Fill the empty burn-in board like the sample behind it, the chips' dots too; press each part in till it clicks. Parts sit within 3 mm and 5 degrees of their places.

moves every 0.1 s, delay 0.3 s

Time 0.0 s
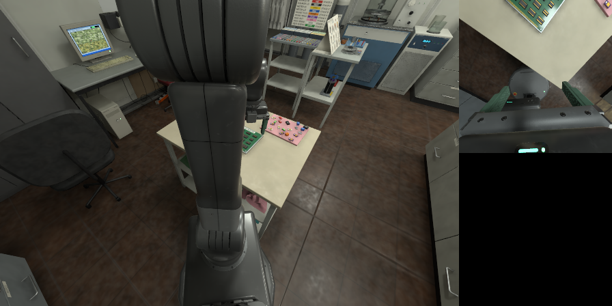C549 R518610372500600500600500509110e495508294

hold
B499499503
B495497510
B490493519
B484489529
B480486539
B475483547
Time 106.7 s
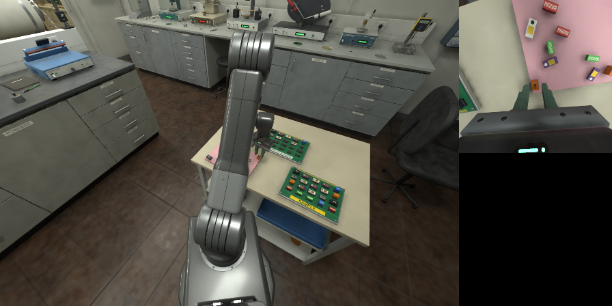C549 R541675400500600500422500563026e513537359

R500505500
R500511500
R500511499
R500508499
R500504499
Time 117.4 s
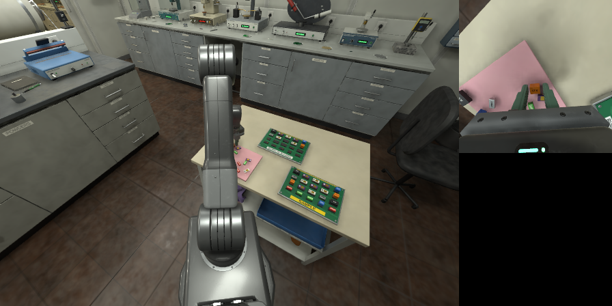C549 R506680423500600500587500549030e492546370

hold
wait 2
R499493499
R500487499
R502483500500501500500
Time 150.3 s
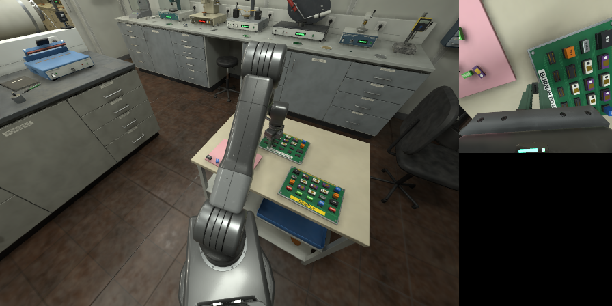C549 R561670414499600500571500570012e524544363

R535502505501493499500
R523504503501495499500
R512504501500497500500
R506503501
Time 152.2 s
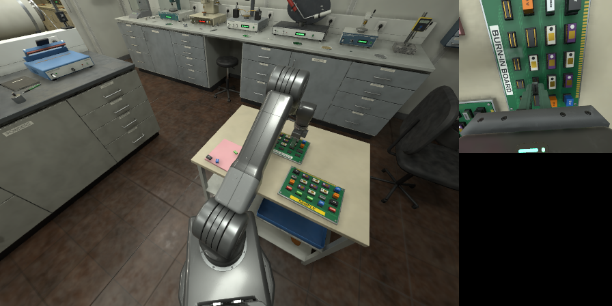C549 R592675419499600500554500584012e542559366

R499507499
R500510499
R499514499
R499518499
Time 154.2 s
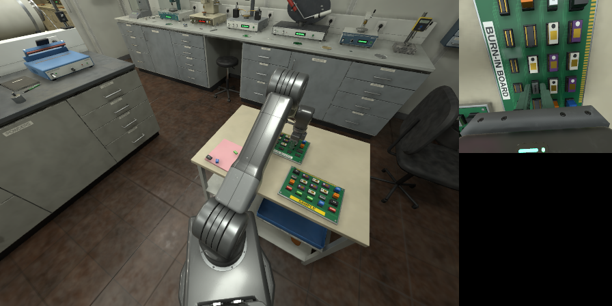C549 R592678419500600500553500585019e542561367

R468490494
R453493492
R441495490500501500500
R436497489
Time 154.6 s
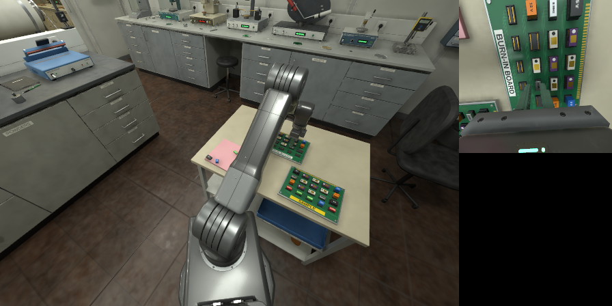C549 R588673418500600500554500584027e539556365

R436499489
R437500489500501501500
R437499489
R436499490500501500500
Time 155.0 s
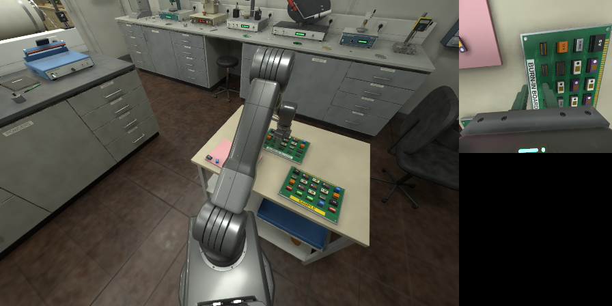C549 R565671415500600501555499584030e526545363

R436499490499501500500
R436500489
R437500489500501501500
R436499489
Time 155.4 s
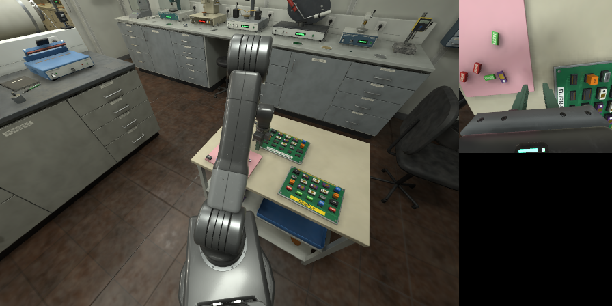C549 R538671411500600501556499583030e510538361

R436499490500501500500
R437500489500502500500
R438500490
R444500491
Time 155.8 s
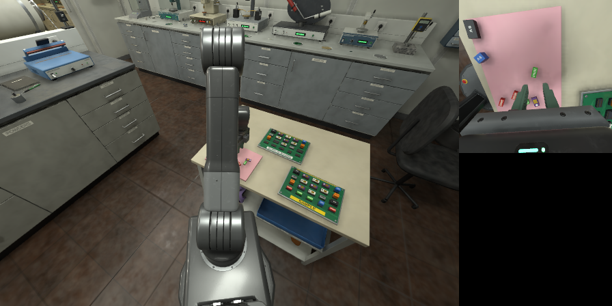C549 R511671406500600500557500582030e494534358

R452502492500501501500
R464505494
R475507496
R486507497
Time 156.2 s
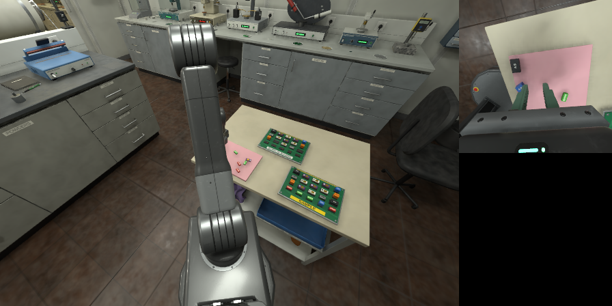C549 R484671402501600500559499581030e479533355

R494506498
R498503499
hold
hold
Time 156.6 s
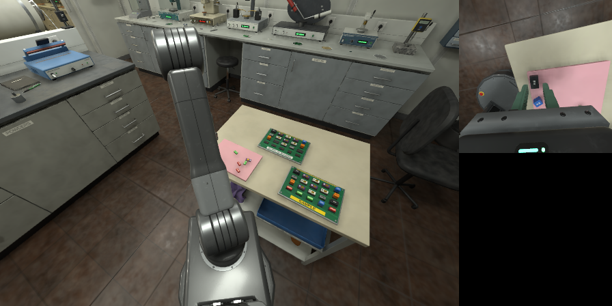C549 R472674400500600500559500580030e471534354

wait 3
R501500499
R502500499
hold
hold
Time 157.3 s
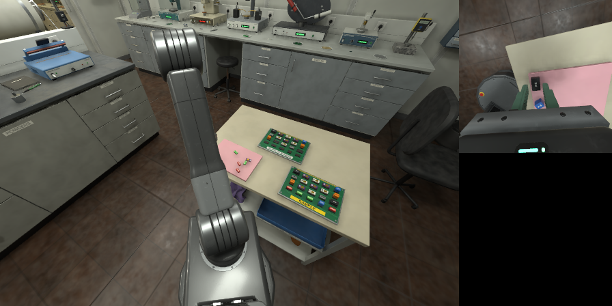C549 R472675400500600500559500580030e471535355

hold
R500506500
R500512500
R500513500
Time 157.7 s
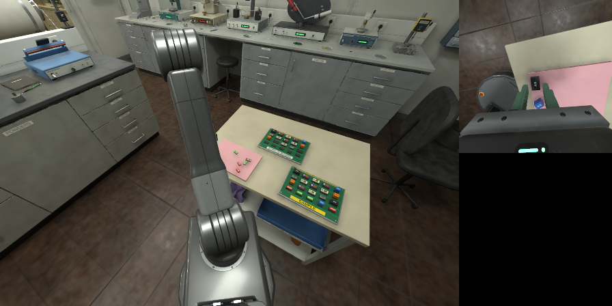C549 R472675400500600500559500580030e471535355

R500509499
R500504499
hold
hold
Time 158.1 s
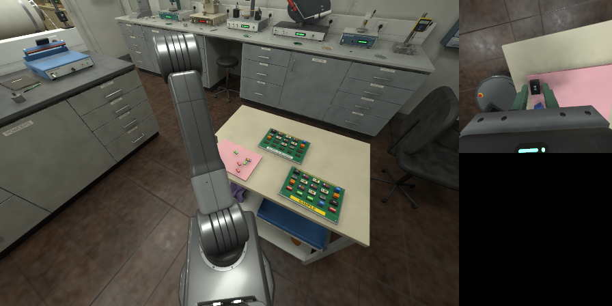C549 R472679400500600500559500580030e470538358

R501500499500499500470
hold
R500500499500500500500
hold
hold
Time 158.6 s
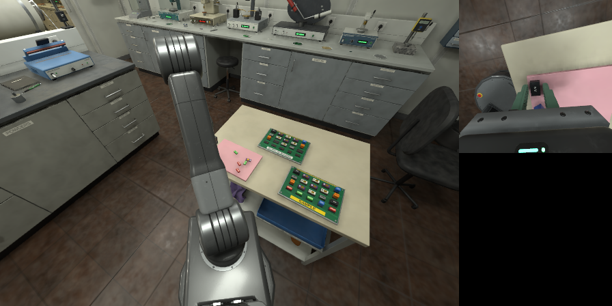C549 R472680400500600500559500581030e469539359

hold
R500493499
R501487499
R503483500
R507482500
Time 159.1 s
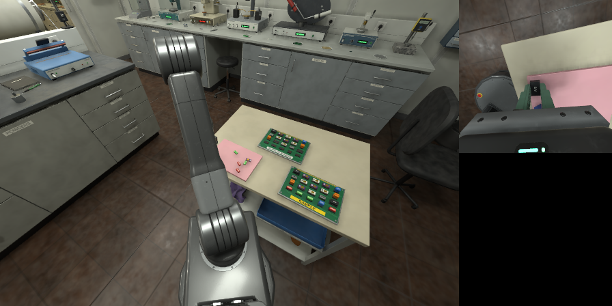C549 R472680400500600500559500581019e469539359

R518484501
R531487502
R546491504500499500500
R557494505
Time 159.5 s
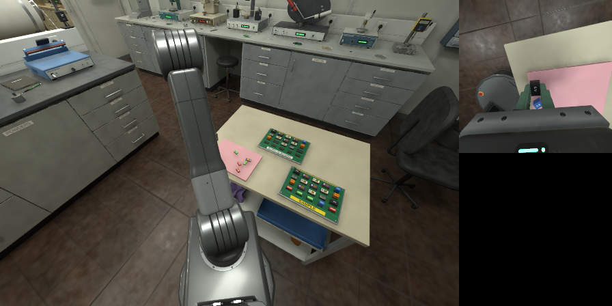C549 R473674400500600500559500581019e472535355

R562498505
R563499505500499499500
R562500505
R562500505
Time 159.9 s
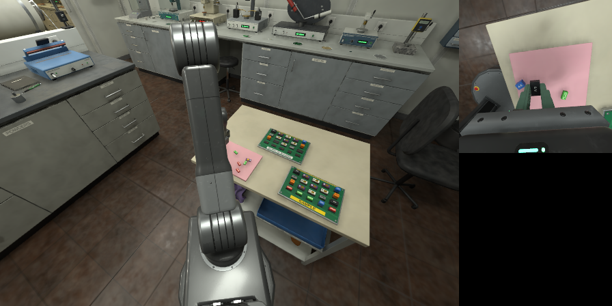C549 R492670402499600500558500581019e483532355

R562499505500499500500
R562499505
R562500505500499499500
R561500505
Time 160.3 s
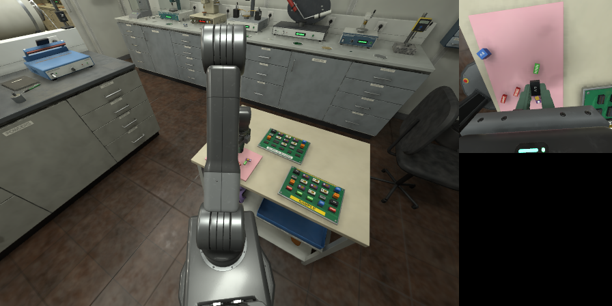C549 R518670405500600500557500582019e499534358

R561499505500499499500
R561499505
R561499505
R561499505501499499500
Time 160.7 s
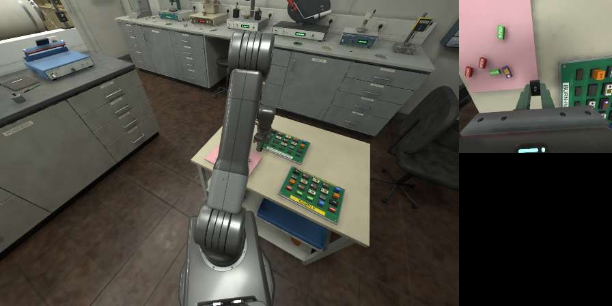C549 R545670407500600500556501583019e515538359

R561499505
R560500505500499500500
R554500505500499500500
R546501504
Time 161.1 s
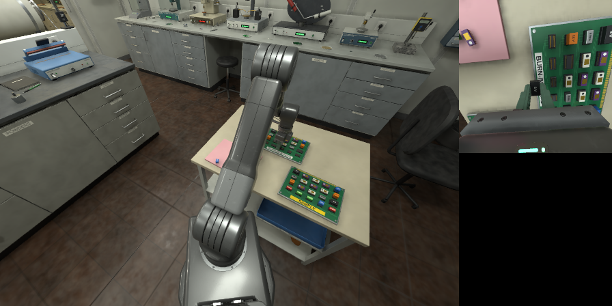C549 R572670409500600500555500583019e530545360

R534502502
R523503501
R513503501
R506503500
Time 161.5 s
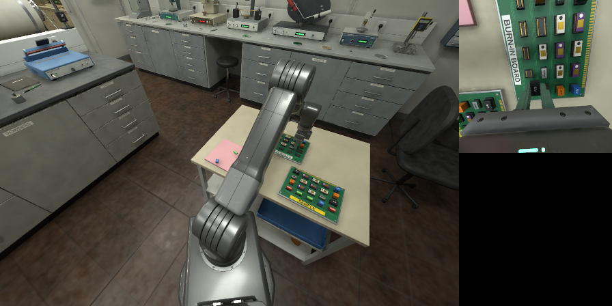C549 R596670412499600500554501584019e543554361

hold
R500500499
hold
hold
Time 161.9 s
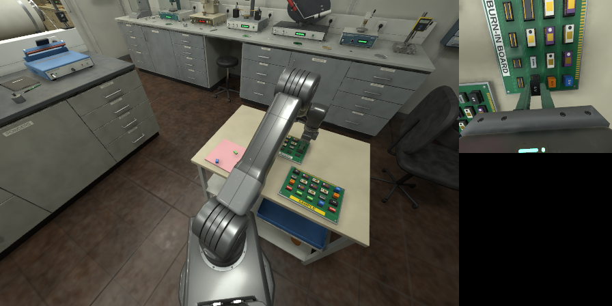C549 R603672412500600500554500584019e547559362

hold
hold
R498498499
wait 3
R499505499
R499511499
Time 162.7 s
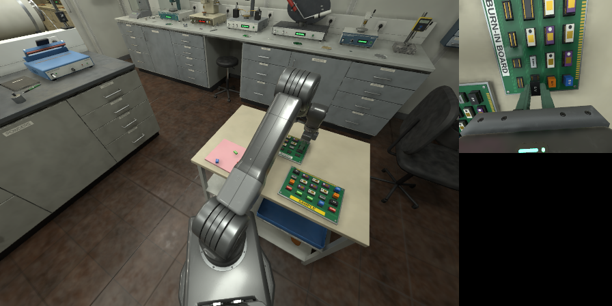C549 R603672412500600500554500584019e547559362

R499511499
R499508499
R499505499
R499505499
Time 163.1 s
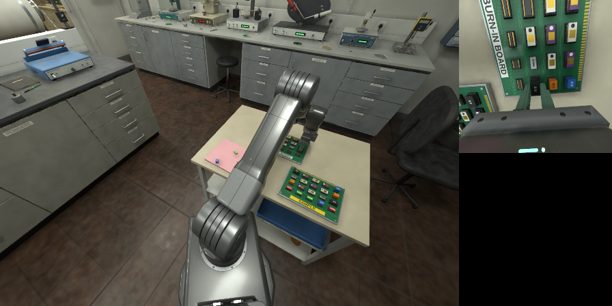C549 R603676412500600500554500584019e548560363

R499507499
R499510499
R499514499
R499518499
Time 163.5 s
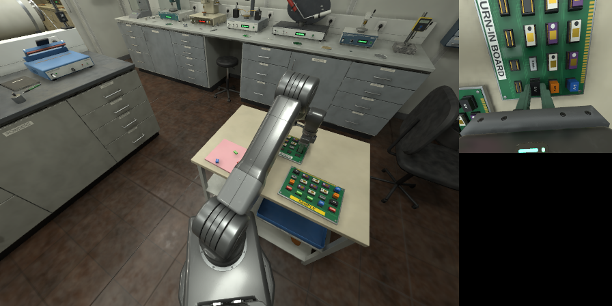C549 R603678412500600500554500584019e548562364

R499519499
hold
hold
R499509499
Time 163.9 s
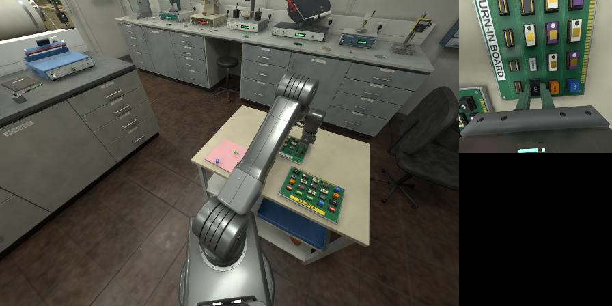C548 R604679413500600501554499584019e550563365

R499501499500500500510
R499499499500499500507
hold
R499499499500500500500
hold
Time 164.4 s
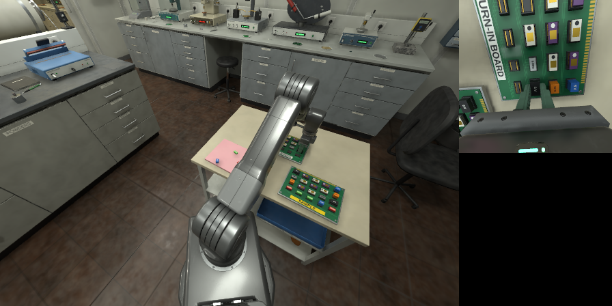C549 R603679413500600500554500584019e549562364

hold
hold
hold
R499494499
R499489499
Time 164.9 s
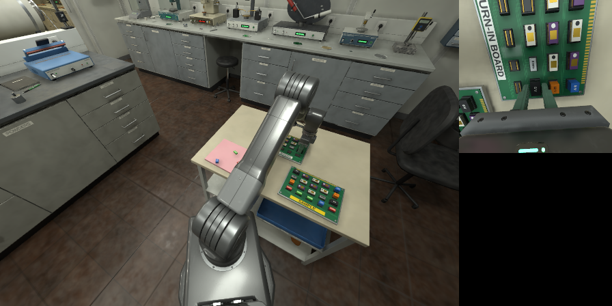C549 R603679412500600500554500584026e548562364

R497486498
R492486496500501500496
R481488492500503500500
R469490488500505500500
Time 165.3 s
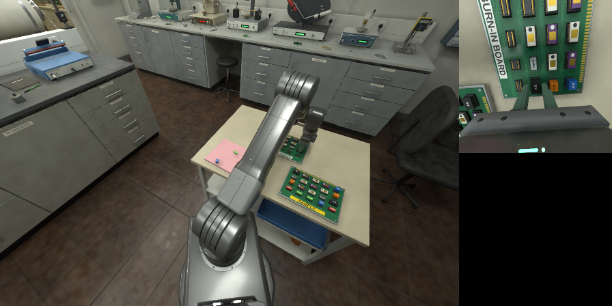C549 R603676412500600500554500584026e548561363

R454493483500507500500
R442495478500509500500
R437497476500509500500
R437499476500509500500
